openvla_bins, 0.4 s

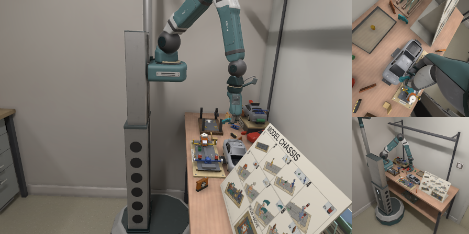R 266 8 1093, 4 57 82, -12 82 -56, 3, tips 15 38 124, 20 55 126, 5 56 125. Base. Camera 539, 3 -95 -32

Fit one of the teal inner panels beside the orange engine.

128 128 128 128 128 128 0 128 128 128 128 128 128 128 128 128 39 124 148
